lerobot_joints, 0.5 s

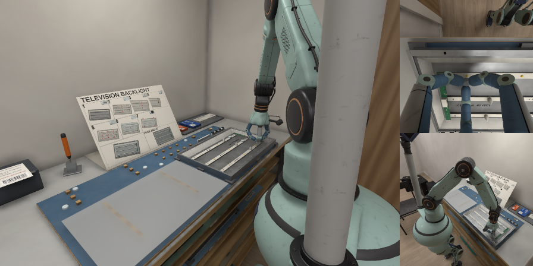R joints 53 35 112 11 29 -122, 261 -372 41, 0 0 -100, 51 86 0, 11, tips 0 -13 132, 12 6 132, -12 6 132. Torso joints 287. Base. Camera -83 498 440, 58 -73 -37, -78 -62 1
{"j1.pos": 52.6, "j2.pos": 35.4, "j3.pos": 111.7, "j4.pos": 11.4, "j5.pos": 28.9, "j6.pos": -122.0, "grip.pos": 8, "thumb_x.pos": 0.0, "thumb_y.pos": -13.5, "thumb_z.pos": 132.1, "index_x.pos": 11.8, "index_y.pos": 6.3, "index_z.pos": 132.0, "middle_x.pos": -12.2, "middle_y.pos": 5.9, "middle_z.pos": 132.3, "t1.pos": 287.3, "forward.pos": 0.0, "left.pos": 0.0, "turn_left.pos": 0.0}

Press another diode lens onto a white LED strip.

{"j1.pos": 52.4, "j2.pos": 36.9, "j3.pos": 111.4, "j4.pos": 11.8, "j5.pos": 27.7, "j6.pos": -122.3, "grip.pos": 0, "thumb_x.pos": 0.0, "thumb_y.pos": -8.2, "thumb_z.pos": 128.8, "index_x.pos": 3.8, "index_y.pos": 1.8, "index_z.pos": 126.8, "middle_x.pos": -4.2, "middle_y.pos": 1.5, "middle_z.pos": 127.0, "t1.pos": 287.3, "forward.pos": 0.0, "left.pos": -0.2, "turn_left.pos": 0.0}
